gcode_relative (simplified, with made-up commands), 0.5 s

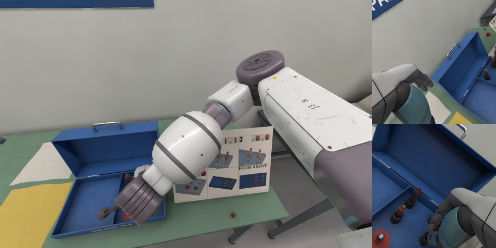R 467 90 79, 3 -4 -100, 100 6 3, 2, tips 22 45 153, 30 64 154, 6 71 155. L 487 496 357, 2 1 -100, -90 44 -1, 119, tips 22 14 152, 30 -130 154, 6 -130 154. Base. Head -10 42. Camera 198 -15 650, 73 -13 -67, -17 -98 0

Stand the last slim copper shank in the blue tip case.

T1 G91 G1 X0.7 Y-0.4 Z-8.8 A0.0 B0.0 C0.0 S0.0
